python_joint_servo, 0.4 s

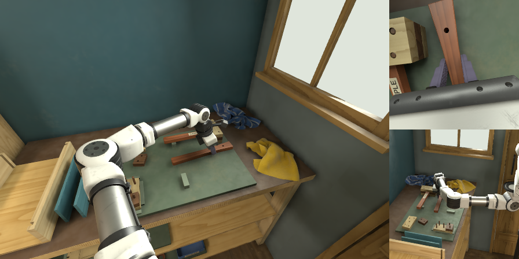R joints -22 93 95 88 81 68 22, 773 -276 39, 2 -31 -95, -100 -7 0, 28. Torso joints 629. Base. Camera 253 -26 594, 76 -24 -61, -30 -95 0
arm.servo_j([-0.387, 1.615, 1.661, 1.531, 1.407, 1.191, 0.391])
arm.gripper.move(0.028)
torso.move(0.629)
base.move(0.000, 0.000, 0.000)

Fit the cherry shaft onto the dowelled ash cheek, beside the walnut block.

arm.servo_j([-0.423, 1.717, 1.591, 1.575, 1.351, 1.245, 0.247])
arm.gripper.move(0.000)
